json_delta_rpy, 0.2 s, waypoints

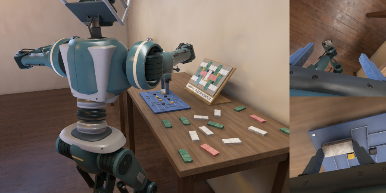R 570 -56 32, 0 -1 -100, -71 -71 1, 69. L 293 411 152, 0 0 -100, 86 -50 0, 110. Base. Camera -614 -585 485, 81 47 -36, 49 -87 -3

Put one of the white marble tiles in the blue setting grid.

{"right": {"position": {"x": 0.0, "y": 0.0, "z": -2.0}, "grip": 0.54}, "left": {"position": {"x": -0.2, "y": 0.2, "z": -0.1}}, "base": {"forward": -0.1, "left": 0.1, "turn_left": 0.0}}
